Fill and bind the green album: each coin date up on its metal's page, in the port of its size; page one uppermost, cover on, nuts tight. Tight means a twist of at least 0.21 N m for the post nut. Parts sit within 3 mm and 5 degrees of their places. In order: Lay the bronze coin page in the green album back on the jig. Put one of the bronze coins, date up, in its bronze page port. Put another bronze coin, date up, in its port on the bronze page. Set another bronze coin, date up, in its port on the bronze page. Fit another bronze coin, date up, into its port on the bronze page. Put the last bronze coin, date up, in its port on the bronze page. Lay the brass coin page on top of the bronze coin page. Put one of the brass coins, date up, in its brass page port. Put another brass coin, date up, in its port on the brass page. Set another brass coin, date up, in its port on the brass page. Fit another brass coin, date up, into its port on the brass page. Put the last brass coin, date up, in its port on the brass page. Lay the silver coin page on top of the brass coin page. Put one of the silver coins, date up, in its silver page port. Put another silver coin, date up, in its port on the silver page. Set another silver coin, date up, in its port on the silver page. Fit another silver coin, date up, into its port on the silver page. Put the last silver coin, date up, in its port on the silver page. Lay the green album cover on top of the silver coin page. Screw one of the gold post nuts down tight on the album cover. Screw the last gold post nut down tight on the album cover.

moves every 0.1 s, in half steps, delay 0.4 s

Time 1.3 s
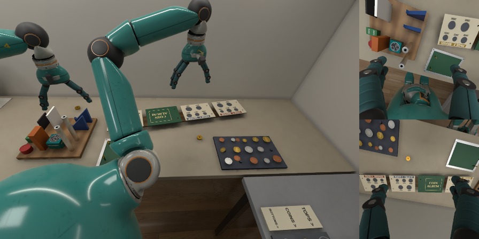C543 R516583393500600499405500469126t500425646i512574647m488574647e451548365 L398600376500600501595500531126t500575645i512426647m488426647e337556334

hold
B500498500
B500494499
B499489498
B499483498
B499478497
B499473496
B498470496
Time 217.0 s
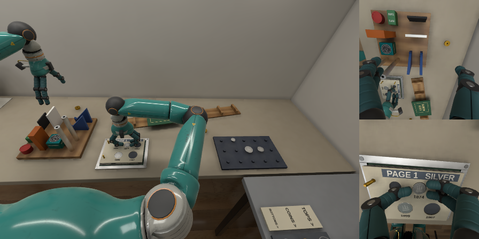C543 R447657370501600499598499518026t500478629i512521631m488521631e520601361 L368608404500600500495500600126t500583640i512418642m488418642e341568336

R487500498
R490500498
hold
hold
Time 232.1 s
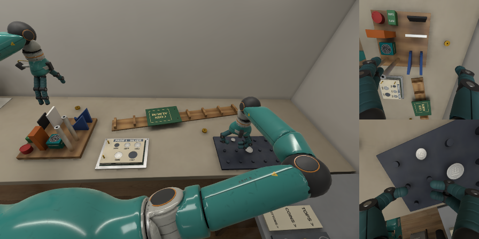C543 R575650370501600499597498475040t500471629i512528631m488528631e575582296 L368608404500600500495500600126t500583640i512418642m488418642e341569336

R521514500
R508510501
hold
hold
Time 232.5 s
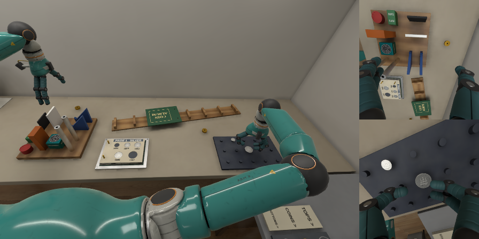C543 R592651369501600499597498475040t500471629i512528631m488528631e575583298 L368608404500600500495500600126t500583640i512418642m488418642e341569336

hold
hold
R498508501
R498516501
R498520501
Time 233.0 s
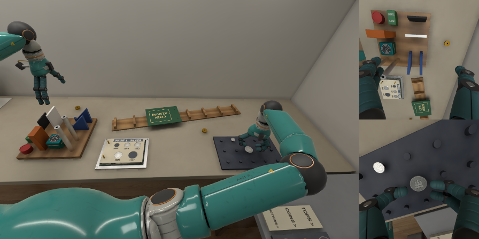C543 R594653369502600499597498475040t500471629i512528631m488528631e575584298 L368608404500600500495500600126t500583640i512418642m488418642e341569336

R498520501
R498514501
R500508500t500506500i500496500m500496500
Rt500507500i500489500m500489500
hold
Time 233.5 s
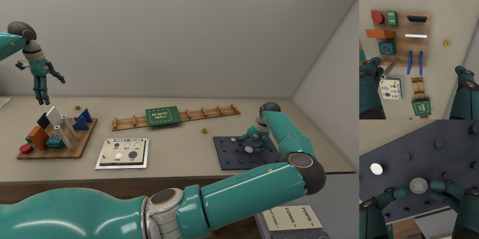C543 R594655370502600499597498475040t500471629i512528631m488528631e575584299 L368608404500600500495500600126t500583640i512418642m488418642e341569336

Ri500495500m500495500
Rt500499499i500500499m500499499
Rt500502498i500498498m500498498
Rt500504497m500497497
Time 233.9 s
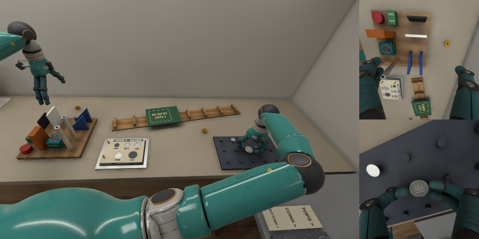C543 R594658370502600499597498475032t500475630i512524631m488524631e575585299 L368608404500600500495500600126t500583640i512418642m488418642e341569336

Rt500504498i500497498m500498498
Rt500505498i500495498m500495498
Rm500495499
hold
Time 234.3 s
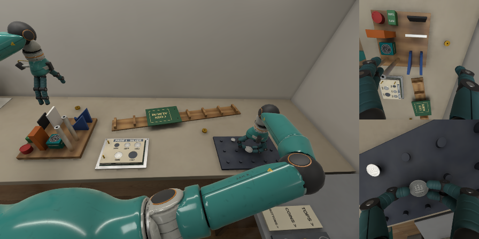C543 R594658370502600499597498475030t500474630i512521631m488522631e575585299 L368608404500600500495500600126t500583640i512418642m488418642e341569336

R500498500
R500490500
R494480500
R473476497
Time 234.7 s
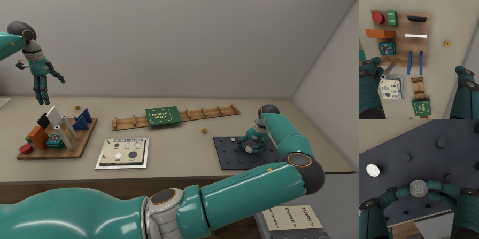C543 R594658370502600499597498475030t500475629i512521631m488522631e575585299 L368608404500600500495500600126t500583640i512418642m488418642e341569336

R448478495
R423484493
R406490492
R396494490e501494489
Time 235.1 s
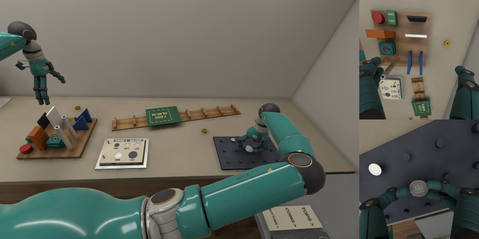C543 R593656370502600499597498475030t500475630i512521631m488522631e575584299 L368608404500600500495500600126t500583640i512418642m488418642e341569336

R394496488e502502496
R393498490
R393500490
R393500490
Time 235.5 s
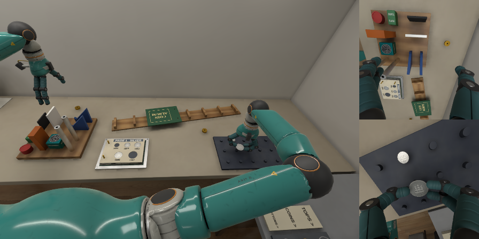C543 R578652368502600499597498475030t500475630i512521631m488522631e574581295 L368608404500600500495500600126t500583640i512418642m488418642e341569336

R393500490
R393500490
R393500490498500501500
R393500490
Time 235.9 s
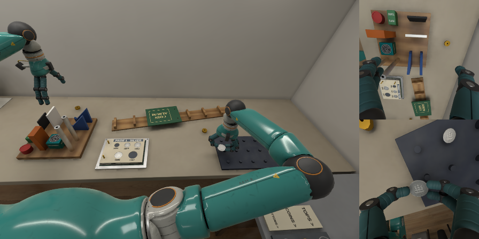C543 R555652366502600499597497475030t500475630i512521631m488522631e575581296 L368608404500600500495500600126t500583640i512418642m488418642e341569336

R394500491e487528564
R393500490
R393498490t500506498i500496499
R394500488
